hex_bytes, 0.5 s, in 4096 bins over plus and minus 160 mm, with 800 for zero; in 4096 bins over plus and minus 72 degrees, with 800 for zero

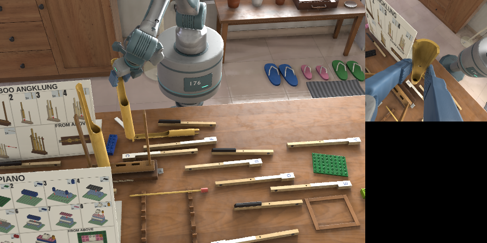R -218 880 1047, -36 84 40, 79 5 61, 32. Base. Camera 1959, -1 73 69, 100 1 0

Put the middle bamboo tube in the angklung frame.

67751A66C9A281758CFFF800800800
